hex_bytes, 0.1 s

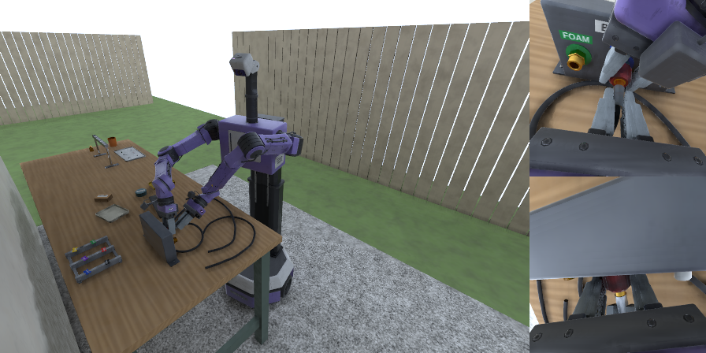R -415 739 887, 8 94 -33, -68 29 67, 35. L -382 734 921, -61 50 -62, -71 1 70, 15. Base. Camera 804, 0 46 89, 100 -1 0

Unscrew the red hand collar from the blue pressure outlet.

7FF7FE8007147FF7D5C3E800800800800800800FFF800800800
